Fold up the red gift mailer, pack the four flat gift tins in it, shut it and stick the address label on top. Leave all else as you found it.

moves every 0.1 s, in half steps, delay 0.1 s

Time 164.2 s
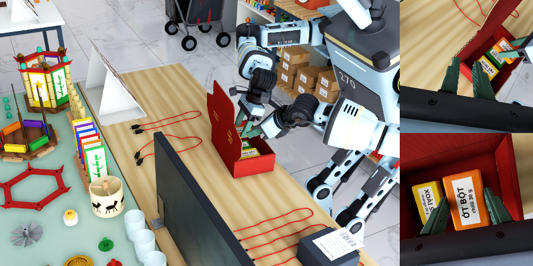C534 R541728586468594490470500595054e551668668 L540689535445568549562493578020e642660480

R498544500 L424508475e441510533
R502534500 L444528481e460516525
R502524500 L466548487
R500524500 L486562494
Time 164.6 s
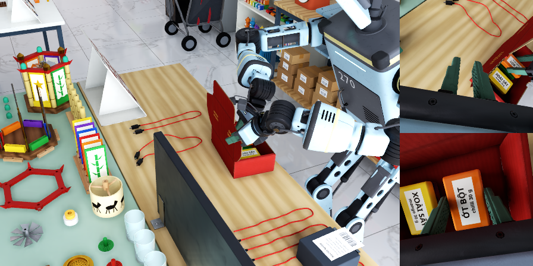C534 R541736586468594490469500595054e551672668 L527695531446568550562492578020e632663486

R500522500 L496560498
R500516502 L500540498
hold
hold
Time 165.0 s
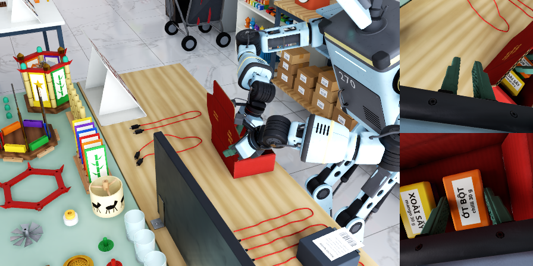C534 R541737586467594489469500595054e552673668 L527703531445567550562493578020e632668486

hold
hold
L498500500
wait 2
L518498506498500504500
L538498515496500508500
L548498517496500510500e546492471
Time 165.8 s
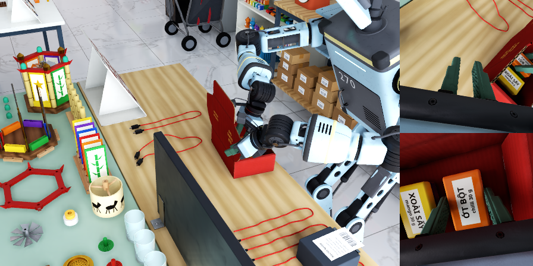C534 R541737586467594489469500595054e552673668 L531703532443567548562496579020e636667484

L546500519498504510515e540494477
L542508521498514510500e534506483
L536518523498524508526
L518518528498530502500
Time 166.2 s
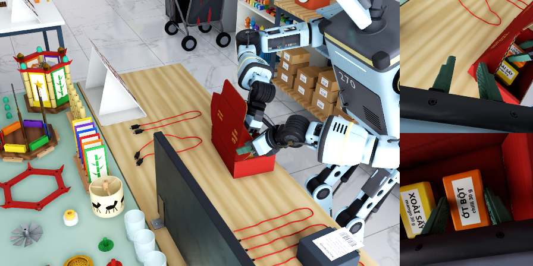C534 R541737586467594489469500595054e552673668 L540704536443563552569502573047e644668480

L498510530498532498509
L485506534500534496500
L479502538500536496500
L475500544502534496500
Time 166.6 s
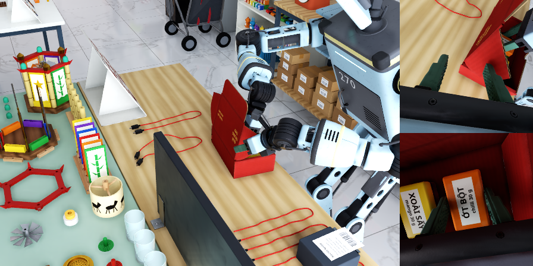C534 R541737586467594489469500595054e552673668 L539705542459564565585501553056e636672485

L473500546502534494489
L473498548502530494500e433496553
L473496546502526496477
L478494532500516498500
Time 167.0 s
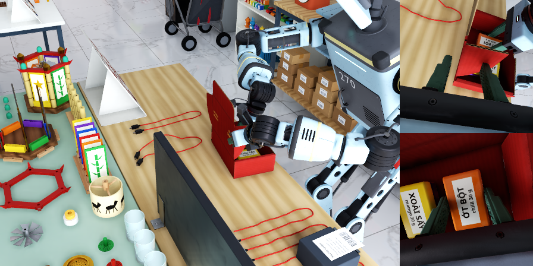C534 R541737586467594489469500595054e552673668 L534704552477564573595497532032e623672495

L486498518500504498485
L490494508
L490494506500500500490
L490492506500500500491
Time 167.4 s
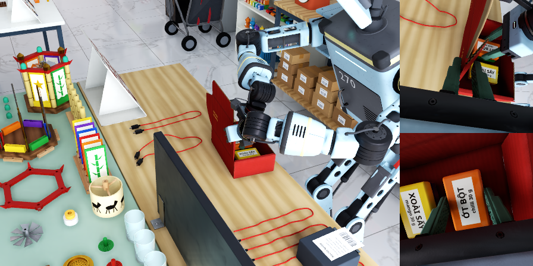C534 R541737586467594489470500595054e552673668 L532703554479564574595496530009e619672498

L492492508500500500497
hold
R502516502
hold
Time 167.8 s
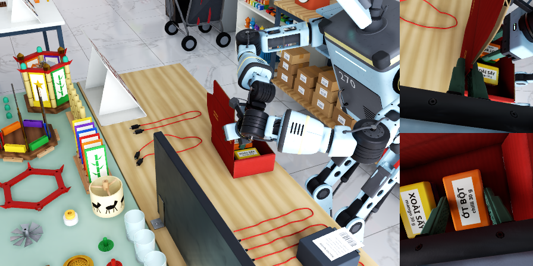C534 R541737586467594489470500595054e552673668 L532703555480565573595496530007e619671499

hold
R502510502
R502506502502500498510
hold
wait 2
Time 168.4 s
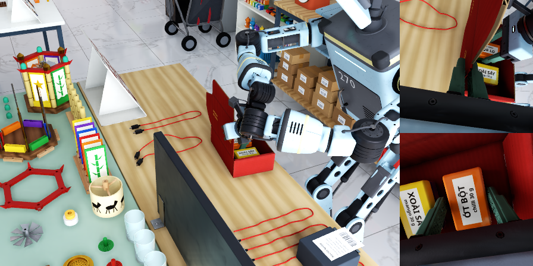C534 R541738586467594490470500595064e552673668 L531702555480565573595496530006e618671499

R502492500
R512456504
R520416508498498500493e494456510
R516400514496494502500e494448522
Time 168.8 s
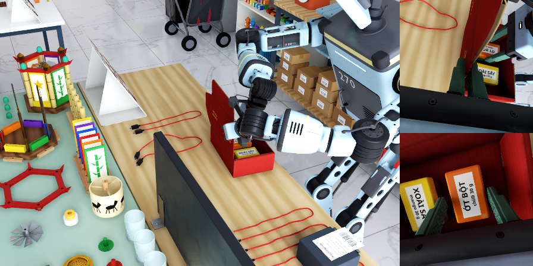C534 R543728587467594489469500595063e551669669 L531702555479565574595496530006e618671499

R506406520494486504489e495450538
R490430524490476508500
R476452528488470510494
R470464530488468510500
